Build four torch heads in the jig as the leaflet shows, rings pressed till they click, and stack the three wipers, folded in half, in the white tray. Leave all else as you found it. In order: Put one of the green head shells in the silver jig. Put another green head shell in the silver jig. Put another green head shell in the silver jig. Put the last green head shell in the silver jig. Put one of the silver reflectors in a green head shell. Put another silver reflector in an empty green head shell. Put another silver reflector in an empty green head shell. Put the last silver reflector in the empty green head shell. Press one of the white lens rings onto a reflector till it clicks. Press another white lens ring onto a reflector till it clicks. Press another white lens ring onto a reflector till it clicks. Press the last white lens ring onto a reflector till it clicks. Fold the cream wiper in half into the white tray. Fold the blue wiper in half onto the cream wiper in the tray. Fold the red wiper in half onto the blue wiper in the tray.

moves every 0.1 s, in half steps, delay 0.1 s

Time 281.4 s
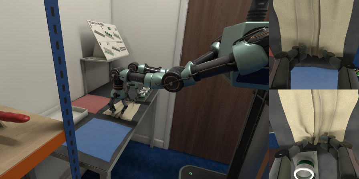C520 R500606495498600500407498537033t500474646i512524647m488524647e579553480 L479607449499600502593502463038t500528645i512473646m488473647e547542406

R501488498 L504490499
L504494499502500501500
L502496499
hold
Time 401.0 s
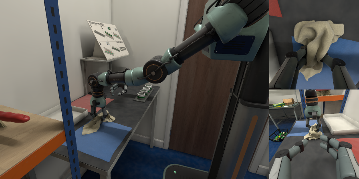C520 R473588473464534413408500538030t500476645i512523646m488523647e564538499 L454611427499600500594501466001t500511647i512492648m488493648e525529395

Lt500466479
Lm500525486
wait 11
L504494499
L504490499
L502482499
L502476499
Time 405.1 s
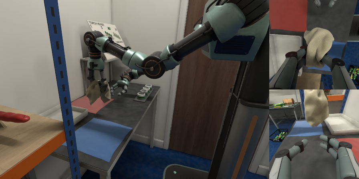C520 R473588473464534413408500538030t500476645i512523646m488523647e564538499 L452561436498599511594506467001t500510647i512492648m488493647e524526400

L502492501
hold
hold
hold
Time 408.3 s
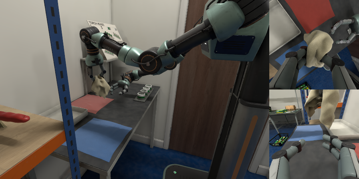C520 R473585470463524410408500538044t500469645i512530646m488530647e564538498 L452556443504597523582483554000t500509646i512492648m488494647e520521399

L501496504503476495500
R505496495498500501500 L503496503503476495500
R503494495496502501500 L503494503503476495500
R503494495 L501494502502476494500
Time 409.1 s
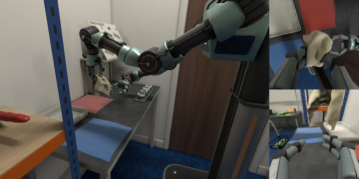C520 R473584469462520410408500539044t500469645i512530646m488530647e564538498 L452555445503596528557475578000t500509646i512492648m488494647e520522399

R505494495498500501500 L503496503502478494500
L503496503503482497500
R503496497 L501496502503484497500
L502496501501490498500
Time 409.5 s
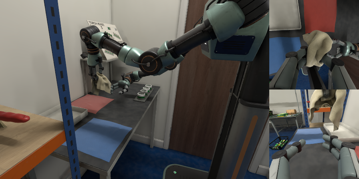C520 R474584469462518409408500539044t500469645i512530646m488530647e564538498 L452555446502595530542471586000t500509646i512493648m488494647e521522399

L502498501501494498500
hold
hold
hold
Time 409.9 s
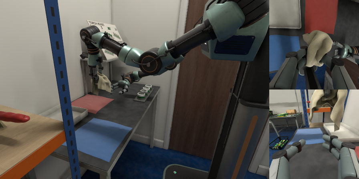C520 R473583469462518409408500539044t500469645i512530646m488530647e564538498 L451555447502595531537470588000t500509646i512493648m488494647e521522399

hold
hold
hold
hold
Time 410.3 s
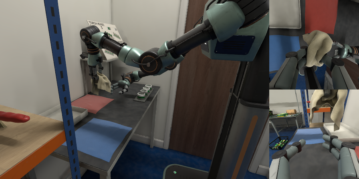C520 R473583469462518409408500539044t500469645i512530646m488530647e564538498 L451555447502595531537470588000t500509646i512493648m488494647e521522399

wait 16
R503494497498500501500
R503492495
R503488490
R502482484500502500500
R503478480498504501500
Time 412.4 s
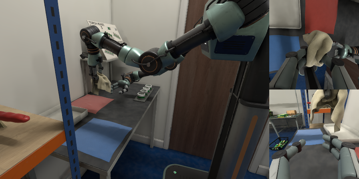C520 R473582468462517409408500539044t500469645i512530646m488530647e565539497 L451555447502595531537470588000t500509646i512493648m488494647e521522399

R504476478
R502474478498502501500
R500474477498502501500
R501476480498504501500
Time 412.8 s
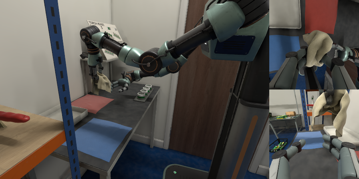C520 R473578464460515410409500541044t500469645i512530646m488530647e569543494 L452554447502595531537470588000t500509646i512493648m488494647e521522399

R501476480498504501500
R502478478498502501500
R498478477498502501500
R497484479498502501500
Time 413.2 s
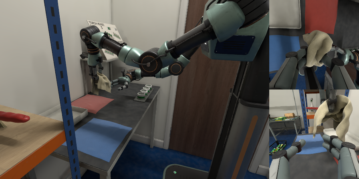C520 R473573459458514410410500543044t500469645i512530646m488530647e573546490 L451555447502595531537470588000t500509646i512493648m488494647e521522399

R496490478
R493494480
R493496480
R493496480
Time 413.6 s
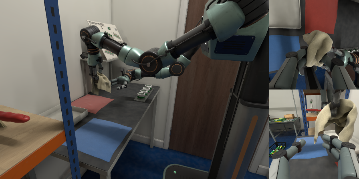C520 R472571455457512411410500544044t500469645i512530646m488530647e572546487 L451555447502595531537470588000t500509646i512493648m488494647e521522399

R491496479
R491498479
R493500481
R494498484
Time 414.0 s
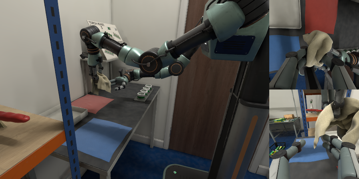C520 R469571450457512411410500544044t500469645i512530646m488530647e570545484 L451555447502595531537470588000t500509646i512493648m488494647e521522399

R496496484
R499496489
R500498494
hold
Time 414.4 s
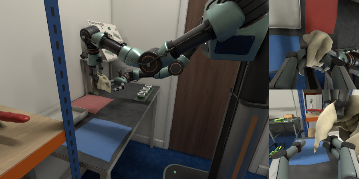C520 R468571447457512411410500544044t500469645i512530646m488530647e569544483 L451555447502595531537470588000t500509646i512493648m488494647e521522399

hold
hold
Rt500504500i500495500m500495500
hold
Rt500505500m500495500
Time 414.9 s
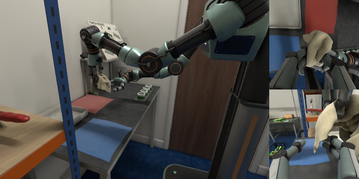C520 R468571447457512411410500544041t500470645i512528646m488528647e569544483 L451555447502595531537470588000t500509646i512493648m488494647e521522399

Rt500504500i500495500m500495500
Rt500504500i500495500m500495500
Rt500504500m500495500
Rt500504500i500495500m500495500
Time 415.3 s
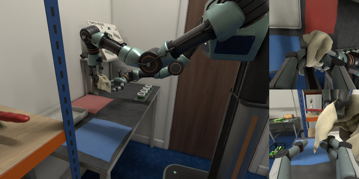C520 R468571447457512411410500544030t500475645i512522646m488522647e569544483 L451555447502595531537470588000t500509646i512493648m488494647e521522399

Rt500504500i500495500m500495500
Rt500504500m500495500
Rt500504500i500495500m500495500
Rt500504500i500495500m500495500
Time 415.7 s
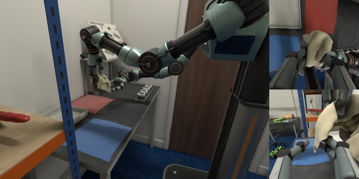C520 R468571447457512411410500544020t500480645i512517646m488517647e569544483 L451555447502595531537470588000t500509646i512493648m488494647e521522399

Rt500504500m500495500
Rt500504500i500495500m500495500
Rt500504500i500495500m500495500
Rt500504500i500495500m500495500
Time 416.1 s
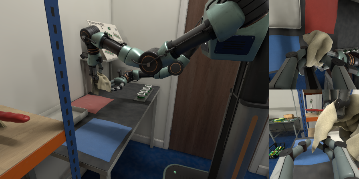C520 R468571447457512411410500544010t500485645i512512646m488511647e569544483 L451555447502595531537470588000t500509646i512493648m488494647e521522399

Rt500504500i500495500m500495500
Rt500504500i500495500m500495500
Rt500504500i500495500m500495500
Rt500504500i500495500m500494500
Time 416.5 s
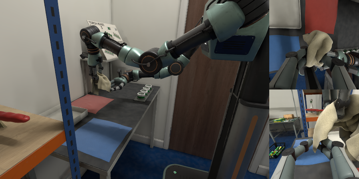C520 R468571447457512411410500544000t500489645i512507647m488506647e569544483 L451555447502595531537470588000t500509646i512493648m488494647e521522399

Rt500504500i500495500m500495500
Rt500505500i500495499
Rt500504500i500495499
Rt500513494i500489495m500488494
Rt500523487i500480490m500479489
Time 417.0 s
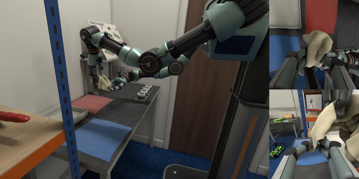C520 R468571447457512411410500544000t500491647i512504648m488504648e569544483 L451555447502595531537470588000t500509646i512493648m488494647e521522399

Rt500531479i500474484m500473483
Ri500475485m500475484
Rt500529481m500477485
Rt500528482m500477486
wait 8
R502496501 L501498496
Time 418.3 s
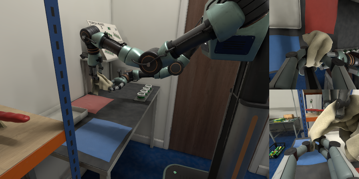C520 R468571447457512411410500544000t500494645i512503647m488500646e569544483 L451555447502595531537470588000t500508646i512493648m488494647e521522399

L502502494
R502494501502500499500 L500506492499502502500
R502492501505500497500 L501508488498502501500
R502490501505498497500 L500510484498502501500
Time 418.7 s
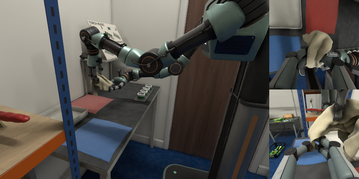C520 R468570447457514411410500544000t500494645i512503647m488500646e569544483 L451556446502595531538471588000t500508646i512493648m488494647e521523398

R504488501505498497500 L498514483498504501500
R504488501507500498500 L497516481498504501500
R502488501507500498500 L497516481497504503500
R502488501507498498500 L499516481
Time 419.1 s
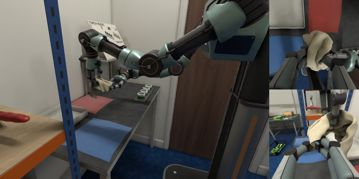C520 R468569448458519411410500543000t500494645i512503647m488500646e570545482 L450559442502596529540473587000t500508646i512493648m488494647e521524397

R502488501507498498500 L499516481499504502500
R501488502507500496500 L499516481498504501500
R502490501507500498500 L499514481497504503500
R504492501505500497500 L498512483
